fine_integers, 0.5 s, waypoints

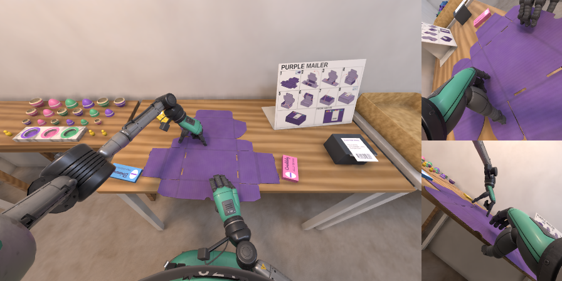R 357 4 8, 66 23 -71, 67 23 70, 56, tips 15 11 124, 21 82 126, 4 82 125, -12 83 122, -27 82 111. L 571 112 19, 0 10 -99, 1 99 10, 71, tips 15 12 123, 15 -105 124, 6 -43 74, -10 -40 66, -21 -39 60. Base. Head 3 43. Camera 120 5 550, 66 4 -75, 5 -100 0
35718,434,803,14854,20848,8477,5618,1523,1092,12417,2091,8218,12553,404,8202,12525,-1242,8269,12170,-2663,8174,11111,57064,11210,1903,176,31339,1621,7117,1515,1226,12300,1547,-10465,12409,616,-4315,7408,-1008,-3980,6602,-2130,-3852,6032,0,0,0,536,7578

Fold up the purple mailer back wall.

38341,-172,9861,19415,20104,4527,5592,1500,1108,12393,2088,8229,12554,407,8221,12580,-1244,8255,12169,-2732,8488,10914,57047,11218,1478,144,31347,1890,7237,1511,1204,12307,1492,-10636,12347,640,-4305,7450,-981,-3997,6645,-2176,-3869,6074,-5,2,-1,540,7573
